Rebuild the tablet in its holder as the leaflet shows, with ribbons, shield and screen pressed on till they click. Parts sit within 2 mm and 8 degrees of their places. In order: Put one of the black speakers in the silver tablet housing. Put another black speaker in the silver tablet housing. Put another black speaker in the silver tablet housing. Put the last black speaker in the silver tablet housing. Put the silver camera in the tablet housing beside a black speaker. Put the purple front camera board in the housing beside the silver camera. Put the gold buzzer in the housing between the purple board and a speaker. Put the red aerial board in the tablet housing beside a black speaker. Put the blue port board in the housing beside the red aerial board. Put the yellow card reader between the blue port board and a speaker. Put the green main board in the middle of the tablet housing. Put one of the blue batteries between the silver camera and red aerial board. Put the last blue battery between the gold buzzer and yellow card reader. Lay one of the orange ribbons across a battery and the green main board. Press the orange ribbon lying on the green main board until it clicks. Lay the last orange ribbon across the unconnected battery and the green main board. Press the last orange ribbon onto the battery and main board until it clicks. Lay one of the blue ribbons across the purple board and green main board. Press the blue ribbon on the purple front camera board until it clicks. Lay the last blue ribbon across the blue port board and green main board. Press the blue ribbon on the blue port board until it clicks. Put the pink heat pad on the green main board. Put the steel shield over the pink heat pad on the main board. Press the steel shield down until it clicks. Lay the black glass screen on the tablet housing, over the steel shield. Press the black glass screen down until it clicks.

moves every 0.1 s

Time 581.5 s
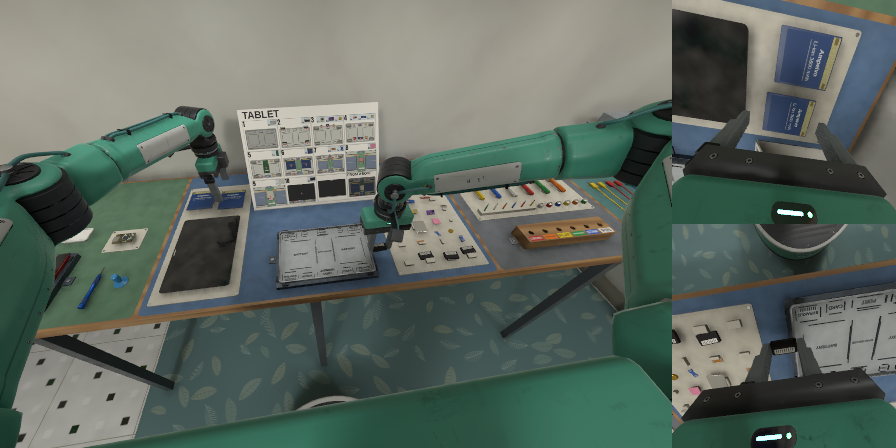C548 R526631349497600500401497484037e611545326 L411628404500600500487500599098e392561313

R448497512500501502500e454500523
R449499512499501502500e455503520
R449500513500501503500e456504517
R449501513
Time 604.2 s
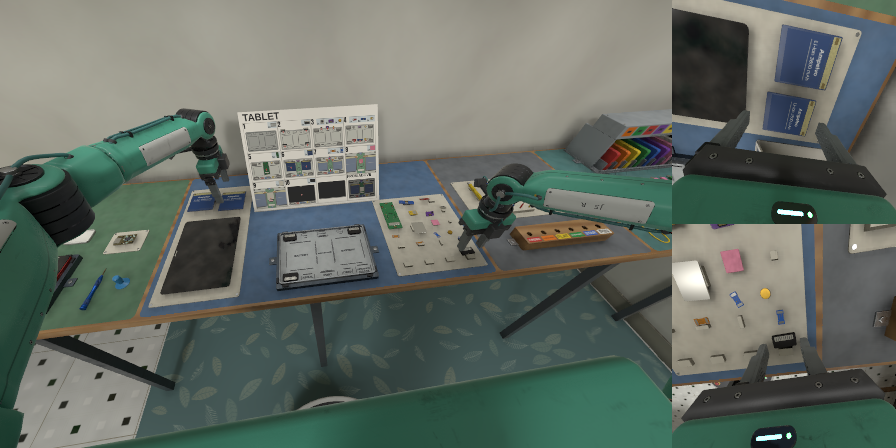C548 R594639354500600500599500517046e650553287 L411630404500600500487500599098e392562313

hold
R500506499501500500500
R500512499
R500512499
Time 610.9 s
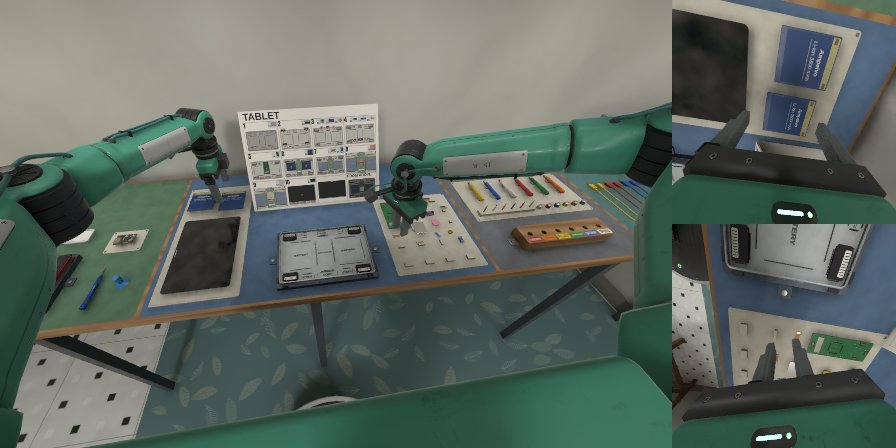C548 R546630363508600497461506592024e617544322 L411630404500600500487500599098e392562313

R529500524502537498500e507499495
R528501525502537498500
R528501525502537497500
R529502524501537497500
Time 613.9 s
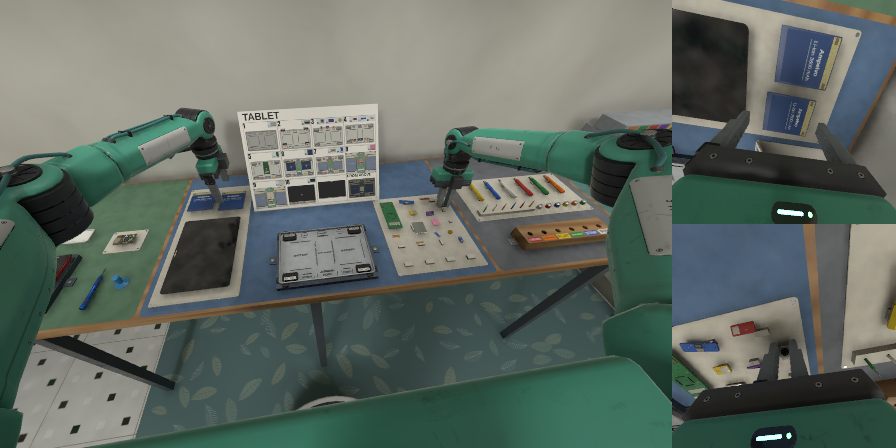C548 R589643400499599484600502507015e615556325 L411630404500600500487500599098e392562313

R499495499
R496490499
R486486496502500500500
R474486492504499500500
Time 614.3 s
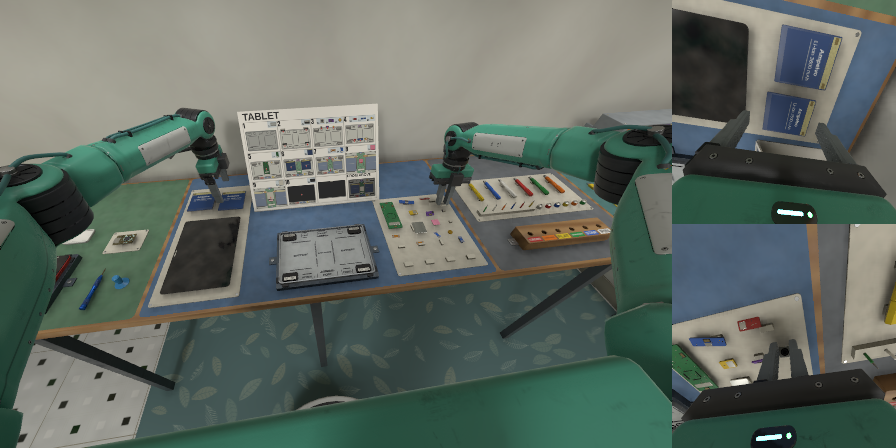C548 R586639399499599485600502507015e615554324 L411630404500600500487500599098e392562313

R462487488505499500500
R455490486506500500500e498486500
R452492486507500501500e495486502
R451494486507499501500e492489504
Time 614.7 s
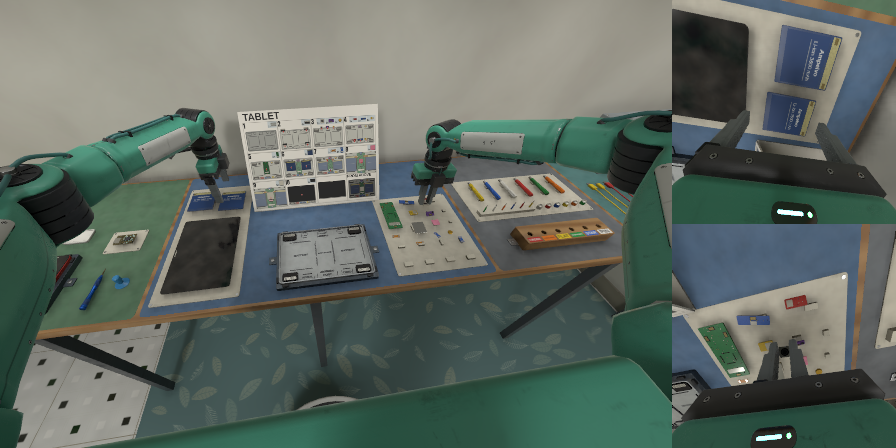C548 R568634394499600494600501508015e615548324 L411630404500600500487500599098e392562313

R451496485506499501500e488490506
R451496485506499501500e486491507
R452497485507499501500
R451497485507499501500
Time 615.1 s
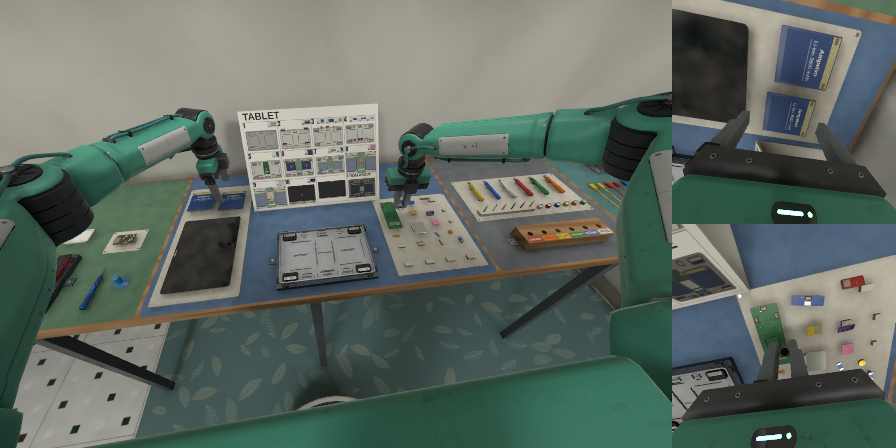C548 R547632389499600504600501510015e610543326 L411630404500600500487500599098e392562313

R451498485506500501500
R451500485506500501500
R451501486506499501500
R451501485507499501500e468493512
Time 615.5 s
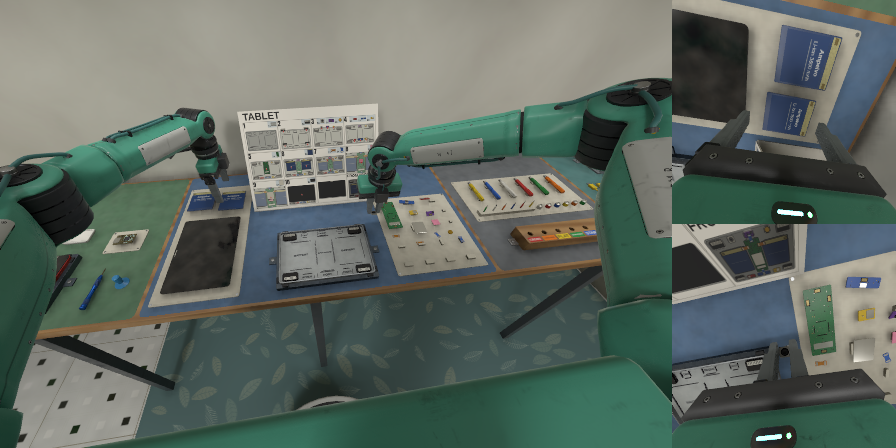C548 R526632383498599513599501510015e600541331 L411630404500600500487500599098e392562313

R451501485507499501500
R451501485506499501500
R451502485506499501500
R451504485507499501500
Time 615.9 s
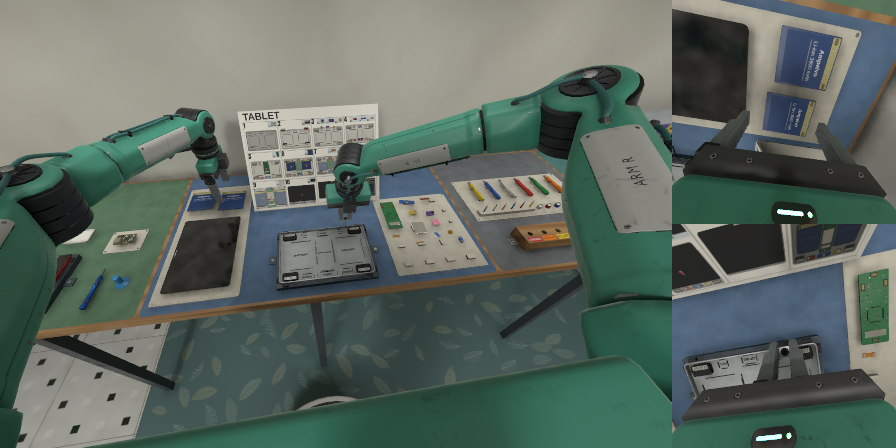C548 R504632377496597523599501512015e585539336 L411630404500600500487500599098e392562313

R452505486507500501500e457499508
R454506486506500501500e457499506
R458506487506499500500
R466507489505499500500
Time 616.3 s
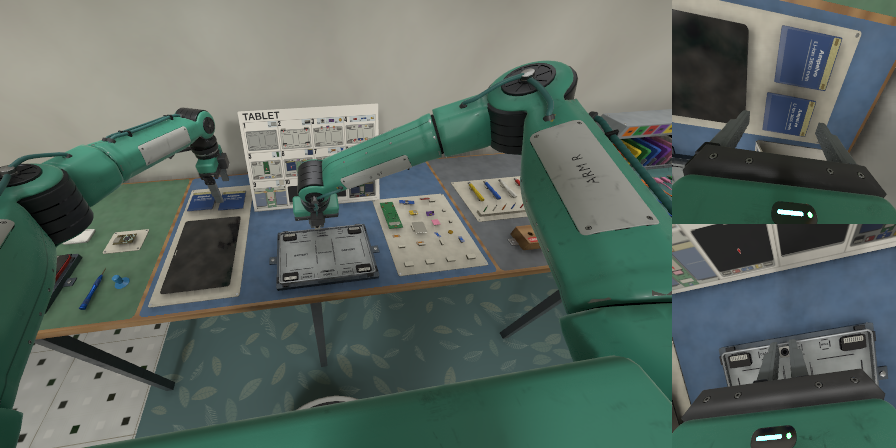C548 R484635371496595532599500512015e567540339 L411630404500600500487500599098e393562313

R477507492
R486506495501500501500
R494503498
hold
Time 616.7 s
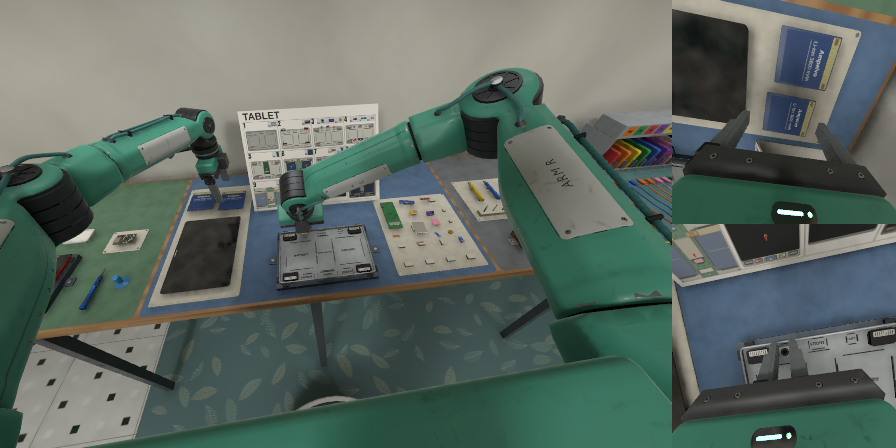C548 R477637369495594534599500513015e561542339 L411630404500600500487500599098e393562313

hold
hold
hold
R502501499
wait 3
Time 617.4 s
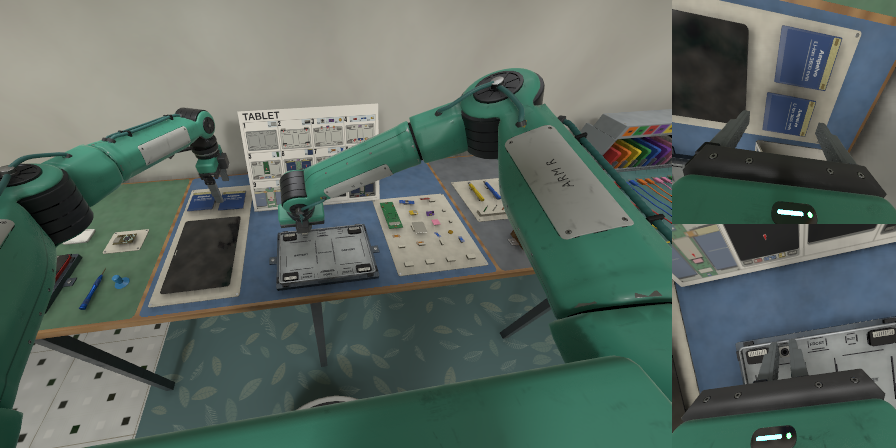C548 R477637369495594534599500513015e561542339 L411630404500600500487500599098e393562313

R501503499
R501506499
R500507500
R500505500
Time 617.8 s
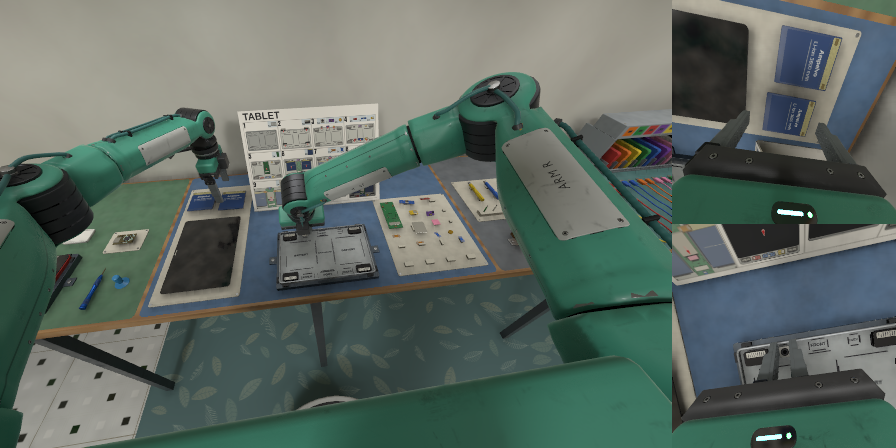C548 R477639369495594534599500513015e561543339 L411630404500600500487500599098e393562313

hold
R500501499
hold
R501501500500500500503
hold
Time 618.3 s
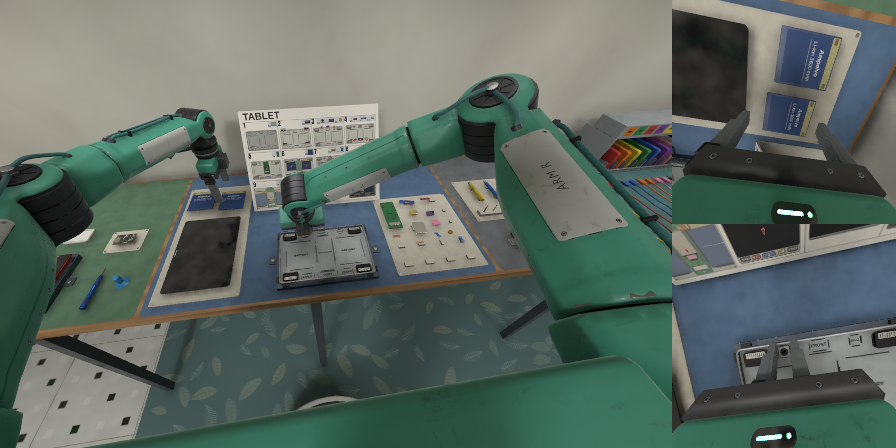C548 R477639370495594534599500513018e560543340 L411630404500600500487500599098e393562313

R501500499
R500495499
R502489500
R514484502
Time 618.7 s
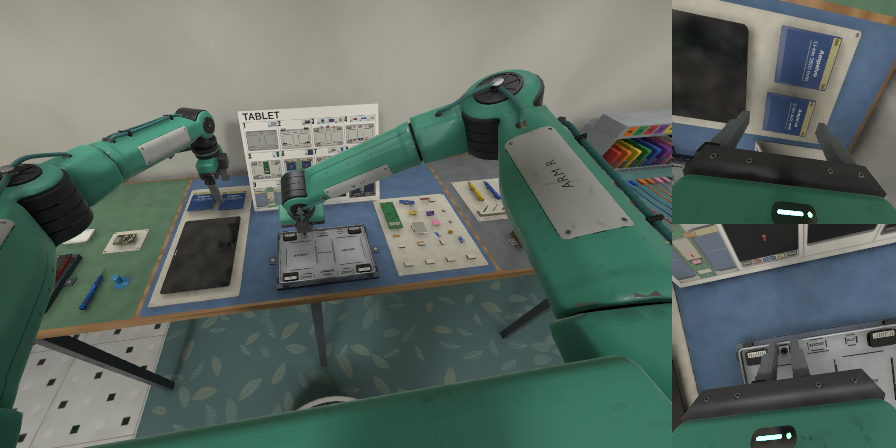C548 R478636370495594534599500513018e561542339 L411630404500600500487500599098e393562313

R529483504e528483496
R542486507500499500500
R550490508500499500516
R554493509
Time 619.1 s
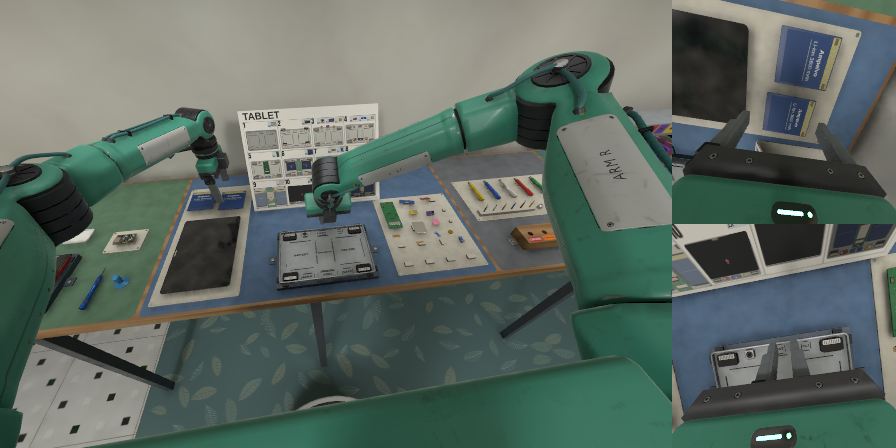C548 R497630373495594534599501514029e577536337 L411629404500600500487500599098e393562313

R555495509e549494488
R555497509e546496486
R555498509500499500500e546497483
R555501509499499500500e550508481
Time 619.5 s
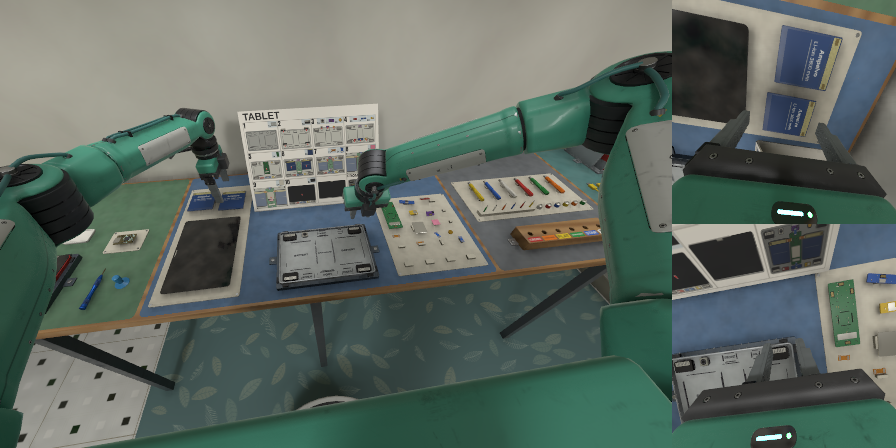C548 R521629377494594534599501515034e598535331 L411630404500600500487500599098e393562313

R554501510e549515480
R555502509
R555503509
R554504509500499500500e541517474
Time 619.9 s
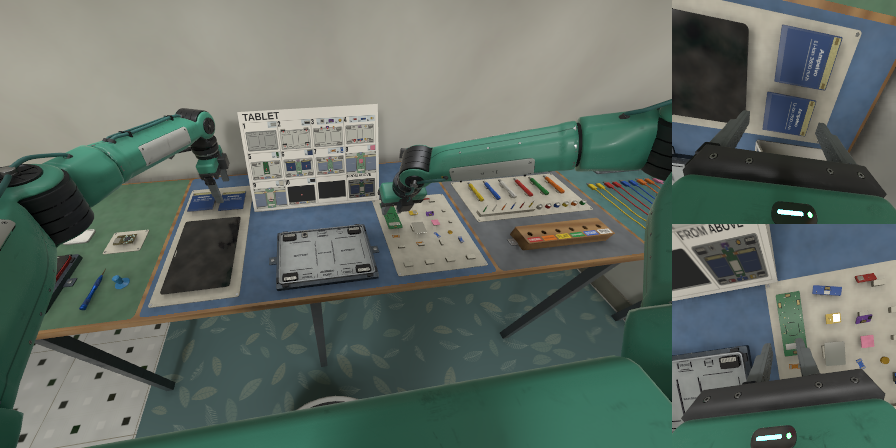C548 R541630381494594534599501515034e618540321 L411630404500600500487500599098e392562313

R554505509e537517474
R555507510
R553509510
R547511508
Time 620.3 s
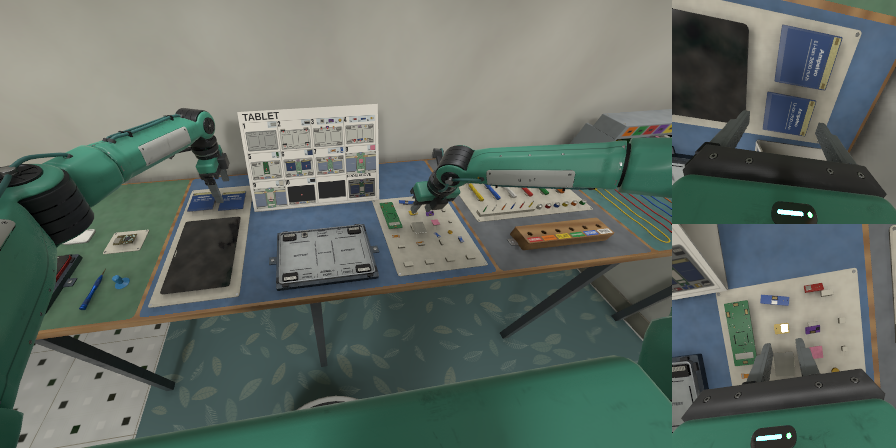C548 R567633386494594533599501516034e632546310 L411630404500600500487500599098e392562313

R538511506500499500500
R526510504
R515508502
R506504501
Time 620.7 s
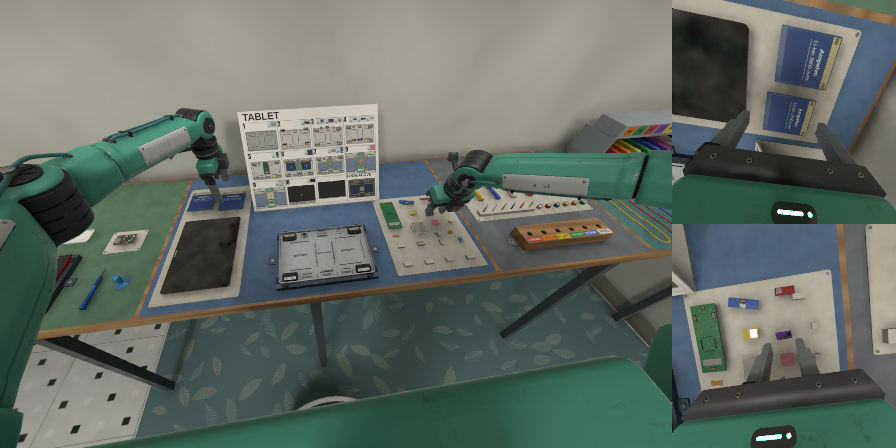C548 R577637388493594533599501517034e637549305 L411630404500600500487500599098e392562313

hold
hold
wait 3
R498500499
hold
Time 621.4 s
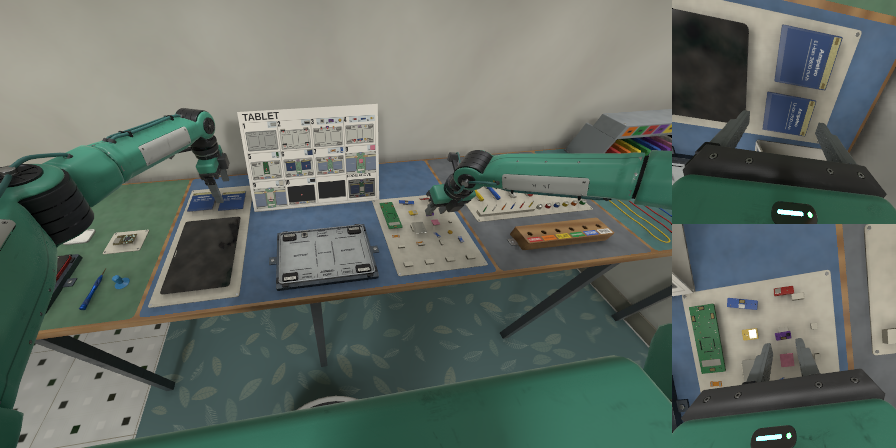C548 R577637388493594533599501517034e637549305 L411630404500600500487500599098e392562313

hold
hold
R499507501501501499500
R499514503e493500508
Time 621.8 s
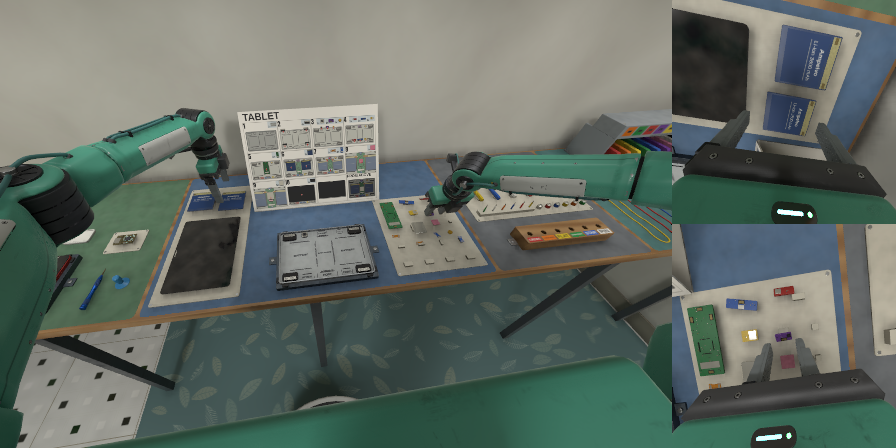C548 R577639388494594534599500516034e637550305 L411630404500600500487500599098e392562313

R499514504e493501508
R499510503
R500506501501500500500
R500503500
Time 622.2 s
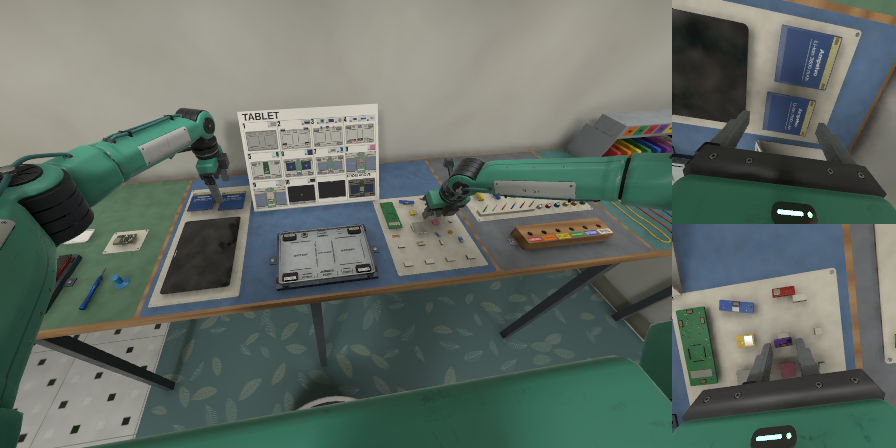C548 R577643390494594534599500516034e635551308 L411630404500600500487500599098e392562313

hold
hold
R499500499500500500489
hold
hold
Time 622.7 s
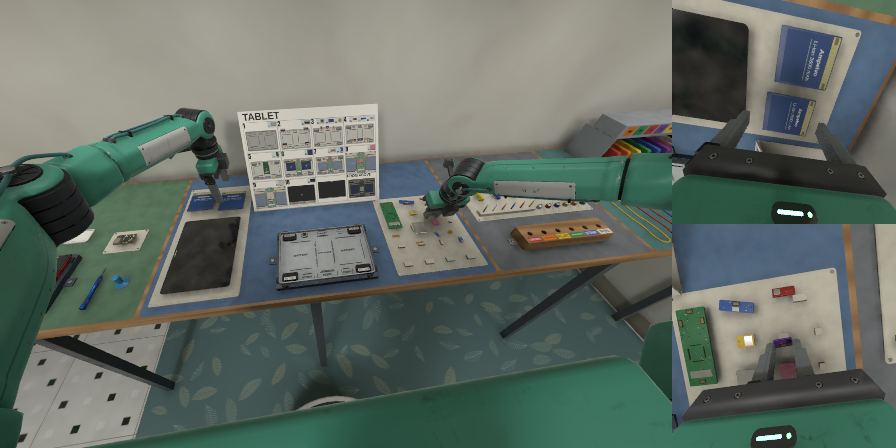C548 R577643390494594534599500516025e635551308 L411630404500600500487500599098e392562313

hold
R499497499
R499492498
R492487496499500499500
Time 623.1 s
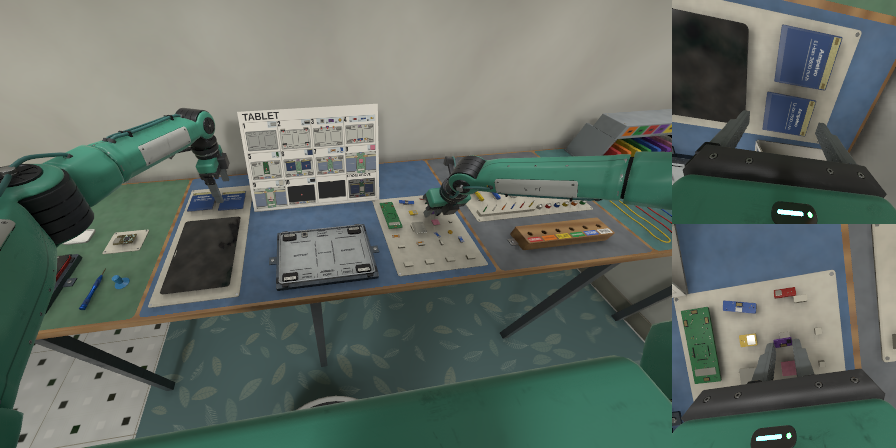C548 R576641389494594534599500516025e635550307 L411630404500600500487500599098e392562313

R480484493496500499500
R465484491493500499500
R454486488490501498500e471487526
R449490486489501498500e464487530
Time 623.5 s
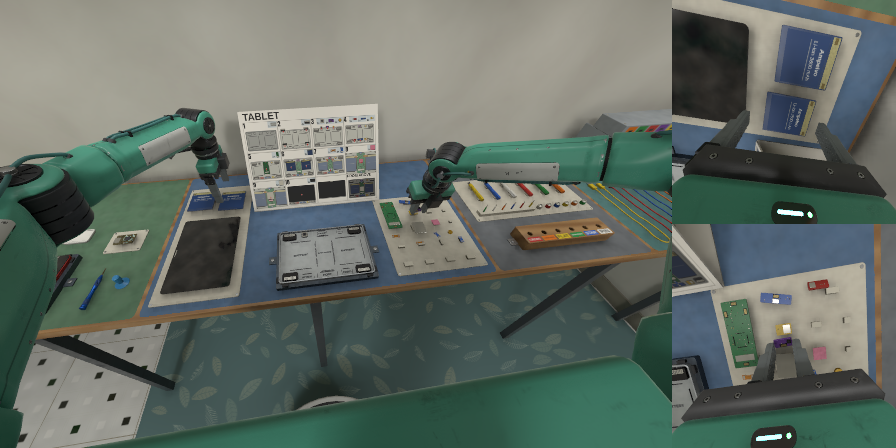C548 R560634385497597523599500515025e628546314 L411630404500600500487500599098e392562313

R447493486488500498500
R447495486489500498500
R447497486489501498500
R446498485489501498500
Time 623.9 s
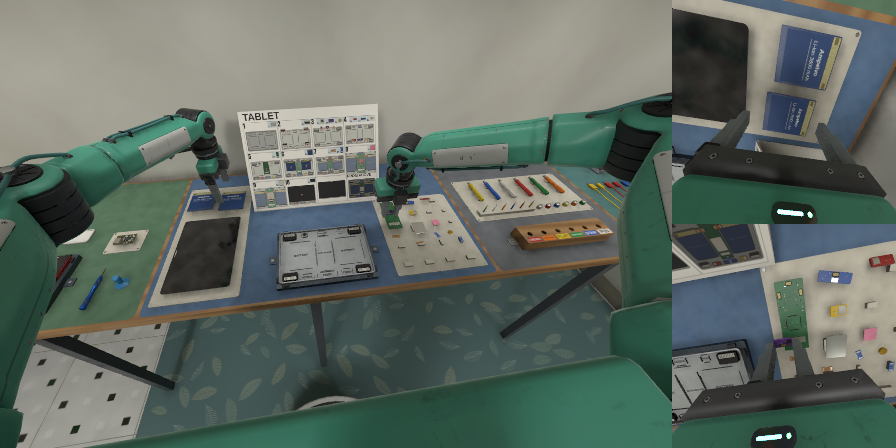C548 R540632380499600509599500515025e612544326 L411630404500600500487500599098e392562313

R446499485489501499500e455502523
R447501486489501499500e452502521
R447502486489501499500
R447503486490500499500
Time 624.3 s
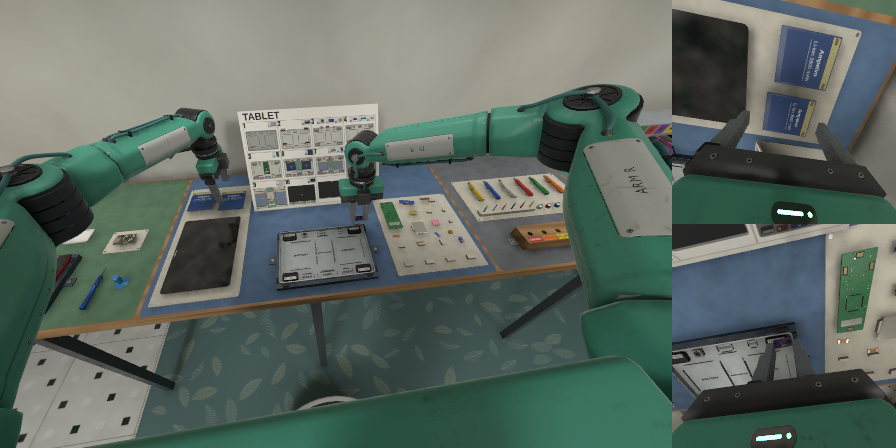C548 R514632374501599490599500513025e592545335 L411630404500600500487500599098e392562313

R447505486490500499500
R451507487491501499500
R458509488492501499500
R469508491494500499500
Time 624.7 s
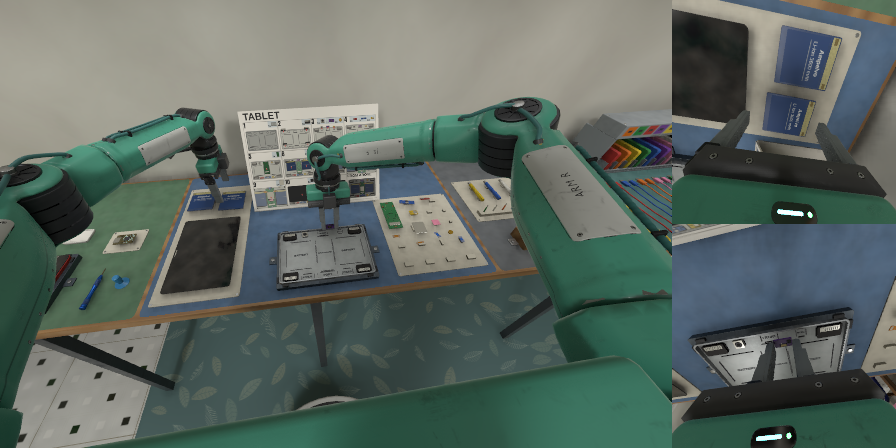C548 R494635369503597476599500512025e572551340 L411630404500600500487500599098e393562313

R480508494497500500500
R490505497499500500500
R497503498
hold
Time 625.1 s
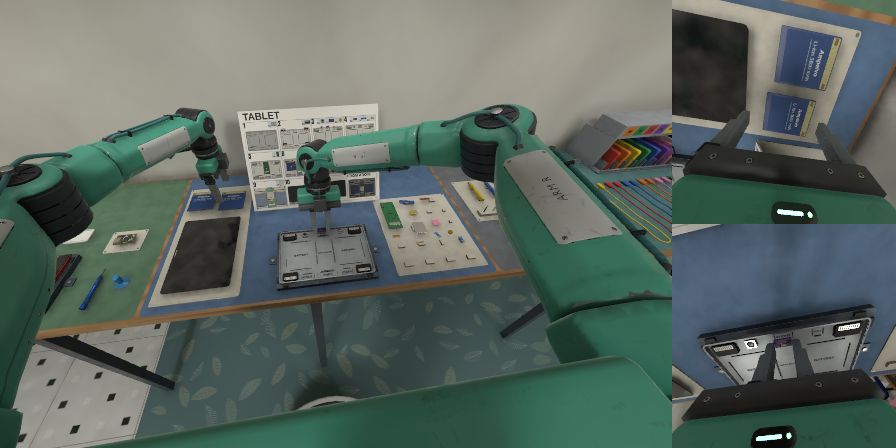C548 R490637368503597474599500513025e566554340 L411630404500600500487500599098e393562313

hold
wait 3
R502500500
hold
hold
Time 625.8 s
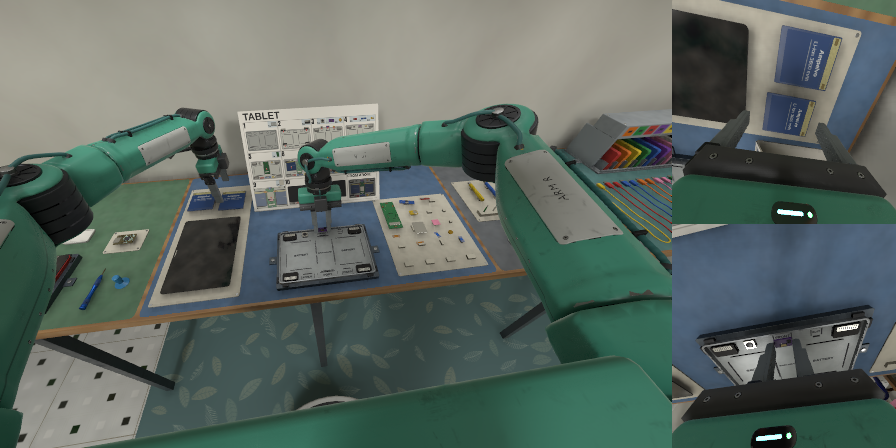C548 R490637368503597474599500513025e566554340 L411630404500600500487500599098e393562313

hold
R500504499499500500500
R500507499
R500508499
R500505499
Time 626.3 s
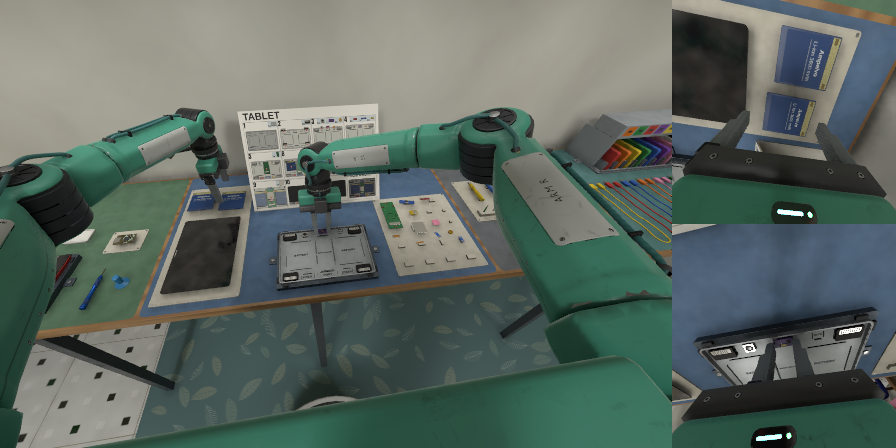C548 R490639368503596473599500513025e565555340 L411630404500600500487500599098e393562313

R501503498
hold
hold
R500501499500500501503
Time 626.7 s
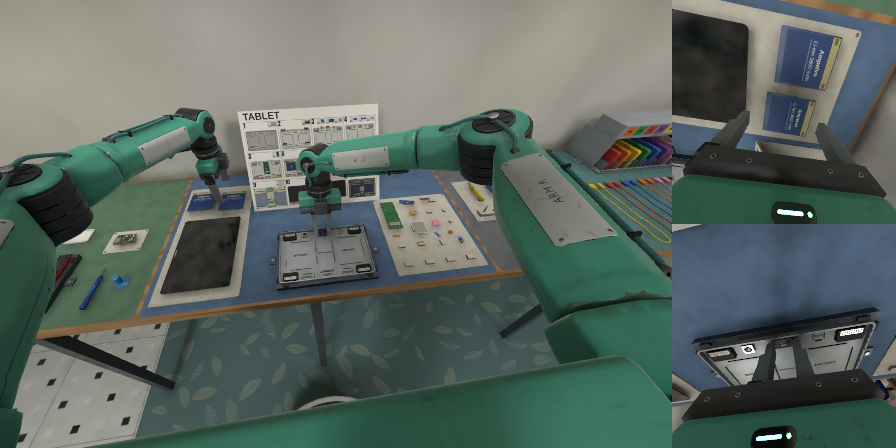C548 R490640368503596474599500513025e566556340 L411630404500600500487500599098e393562313

hold
R500500499
R500495499
R503489500
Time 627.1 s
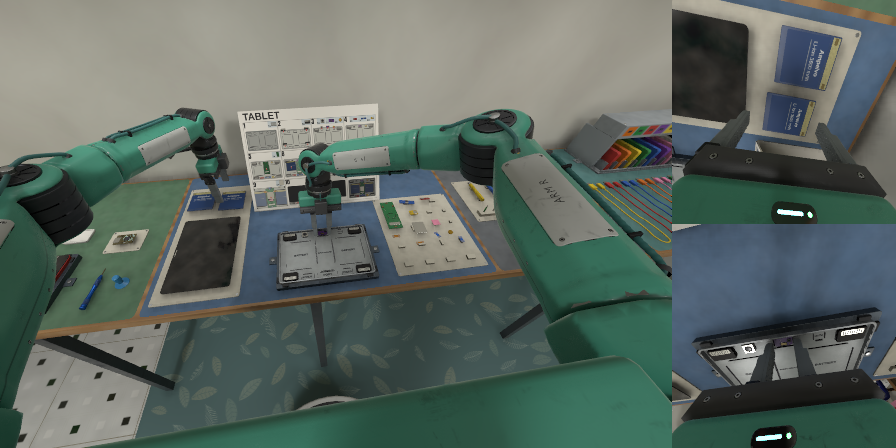C548 R490639368503596473599501513028e566555340 L411630404500600500487500599098e393562313

R514485500501501500500
R527483500502501500500
R541485501503500500500
R549489502504500501494e543484492
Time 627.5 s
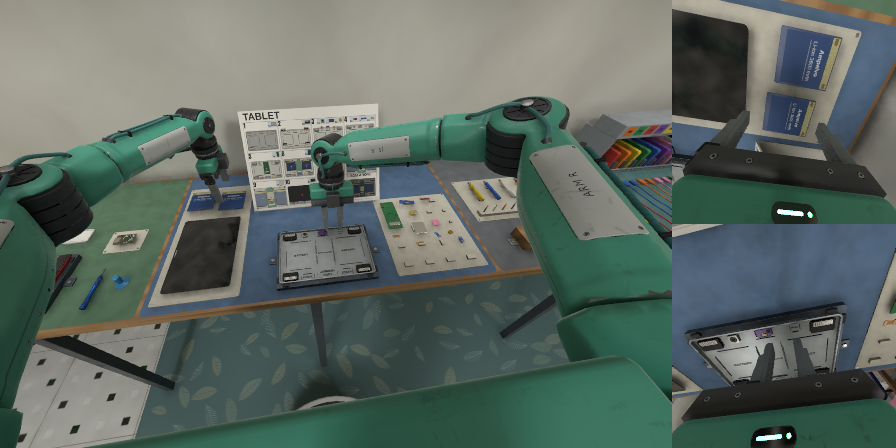C548 R501632368503597476599500512028e577550339 L411630404500600500487500599098e393562313

R552494501504500501500
R554495501504500500500
R554497502504500500500
R554499502505500500500
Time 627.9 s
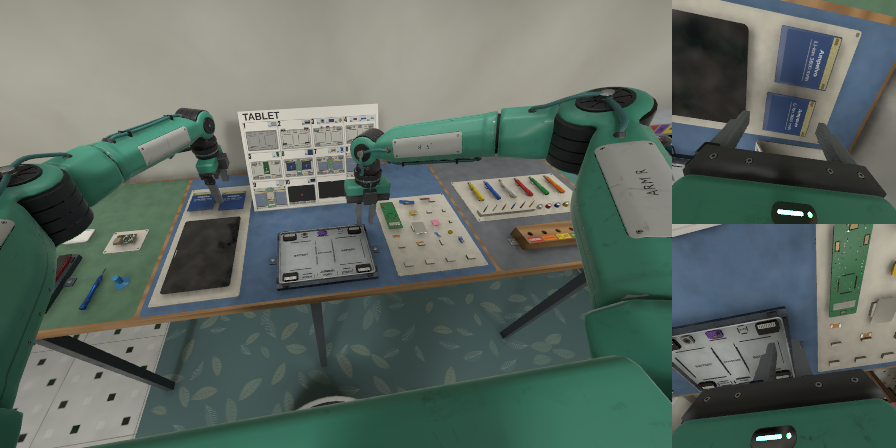C548 R524630369501598483599501512022e598545333 L411630404500600500487500599098e392562313

R553500501504499500500
R553500502504500501500e541496478
R553502502504500501500
R553503501504500500500
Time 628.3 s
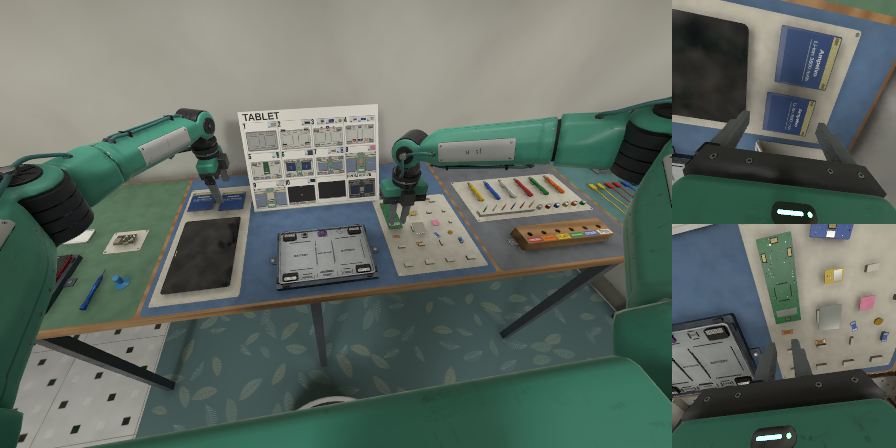C548 R547630370500599489599501512022e616544323 L411630404500600500487500599098e392562313

R553504501504500500500
R553506502505500500500
R553508502505500500500e530503473
R550509502504500500500
